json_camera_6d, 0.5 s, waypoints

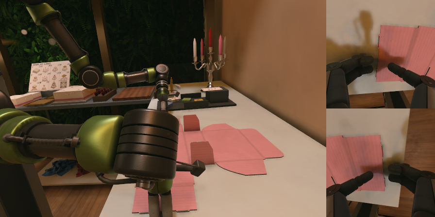R 1 212 381, 8 89 45, 0 46 -89, 29, tips 0 -23 129, 12 23 131, -12 23 131. L 8 47 885, 8 98 16, -3 16 -99, 28, tips 0 23 129, 12 -22 130, -12 -22 131. Base. Camera 331, -8 -95 -31
{"right": {"position": [0.001, 0.212, 0.381], "rotation": [0.997, -0.072, -0.041, -0.004, 0.455, -0.890], "gripper": 0.029, "thumb": [0.000, -0.023, 0.129], "index": [0.012, 0.023, 0.131], "middle": [-0.012, 0.023, 0.131]}, "left": {"position": [0.008, 0.047, 0.885], "rotation": [0.996, -0.075, -0.043, -0.031, 0.158, -0.987], "gripper": 0.028, "thumb": [0.000, 0.023, 0.129], "index": [0.012, -0.022, 0.130], "middle": [-0.012, -0.022, 0.131]}, "base": [0.000, 0.000, 0.000]}

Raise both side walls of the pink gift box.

{"right": {"position": [0.003, 0.220, 0.397], "rotation": [0.996, -0.076, -0.043, -0.004, 0.456, -0.890], "gripper": 0.030, "thumb": [0.000, -0.024, 0.129], "index": [0.012, 0.023, 0.130], "middle": [-0.012, 0.023, 0.131]}, "left": {"position": [0.010, 0.063, 0.879], "rotation": [0.996, -0.075, -0.043, -0.031, 0.159, -0.987], "gripper": 0.028, "thumb": [0.000, 0.023, 0.130], "index": [0.012, -0.022, 0.131], "middle": [-0.012, -0.023, 0.131]}, "base": [0.000, 0.000, 0.000]}
